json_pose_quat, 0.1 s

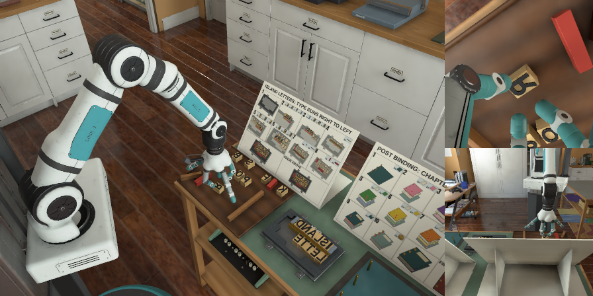R 520 186 62, 0 -1 -100, 90 44 0, 36, tips 0 -26 146, 113 -37 129, 15 21 147, -15 21 147, -111 -36 131. Base. Camera 288 -684 1057, 21 70 -68, 94 -33 -5
{"arm": {"position": [0.520, 0.186, 0.062], "rotation": [0.004, 0.529, 0.849, -0.004], "gripper": 0.036, "thumb": [0.000, -0.026, 0.146], "index": [0.113, -0.037, 0.129], "middle": [0.015, 0.021, 0.147], "ring": [-0.015, 0.021, 0.147], "little": [-0.111, -0.036, 0.131]}, "base": [0.000, 0.000, 0.000]}

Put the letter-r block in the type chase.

{"arm": {"position": [0.517, 0.192, 0.059], "rotation": [-0.002, 0.516, 0.857, -0.001], "gripper": 0.037, "thumb": [0.000, -0.026, 0.147], "index": [0.112, -0.037, 0.129], "middle": [0.015, 0.022, 0.147], "little": [-0.113, -0.037, 0.129]}}
